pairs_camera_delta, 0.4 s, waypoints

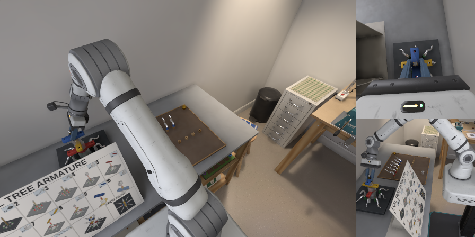R -467 75 759, -42 80 43, -55 -60 58, 22. Base. Camera 781, 0 -69 -72

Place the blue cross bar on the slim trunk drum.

position x=+1 y=+0 z=+0 rotation rx=+0.0 ry=+0.1 rz=-0.1 grip=+11 | base forward=+0 left=+0 turn_left=+0.0
